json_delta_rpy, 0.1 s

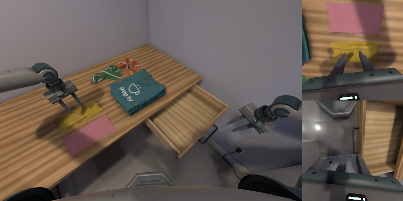R 400 -473 868, 18 13 -97, 87 44 22, 33. L 549 424 897, -1 0 -100, -73 69 1, 51. Base. Head -3 52. Camera 129 -4 1479, 61 -3 -79, -5 -100 0

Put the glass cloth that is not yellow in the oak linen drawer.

{"right": {"position": {"x": 6.5, "y": -7.9, "z": 12.2}, "rotation": {"roll": -0.8, "pitch": 1.5, "yaw": -2.6}, "grip": 0.29}, "left": {"position": {"x": 2.3, "y": 4.4, "z": -6.3}, "rotation": {"roll": 0.0, "pitch": -0.1, "yaw": -1.2}, "grip": 0.42}}
